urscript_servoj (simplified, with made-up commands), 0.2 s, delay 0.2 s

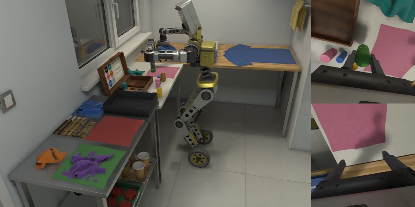R joints 98 72 -90 114 95 -95 -48, 386 -320 142, 0 0 -100, 100 0 0, 110. L joints 92 17 -86 97 92 -95 81, 406 10 131, 0 0 -100, 0 -100 0, 41. Torso joints 353. Base. Camera -242 2148 959, 25 -84 -48, -96 -26 -5
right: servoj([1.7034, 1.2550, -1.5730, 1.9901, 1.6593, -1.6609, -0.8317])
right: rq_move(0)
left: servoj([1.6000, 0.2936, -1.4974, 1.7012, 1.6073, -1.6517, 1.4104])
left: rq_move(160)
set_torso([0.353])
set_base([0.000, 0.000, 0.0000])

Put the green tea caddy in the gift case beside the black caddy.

right: servoj([1.7076, 1.2542, -1.5680, 1.9884, 1.6653, -1.6700, -0.8317])
left: servoj([1.6027, 0.4242, -1.4897, 1.7198, 1.6117, -1.6653, 1.2984])
left: rq_move(181)
set_torso([0.350])
